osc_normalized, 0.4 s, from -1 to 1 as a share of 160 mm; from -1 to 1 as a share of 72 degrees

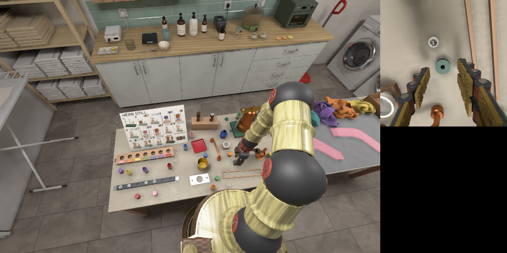R 427 -143 860, -1 0 -100, -99 10 1, 46. Base. Camera 48 187 1895, 54 -2 -84, -3 -100 0

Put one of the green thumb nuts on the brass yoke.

[0.007, 0.004, -0.164, 0.000, 0.000, 0.021, 0.31, 0.000, 0.000, 0.000]
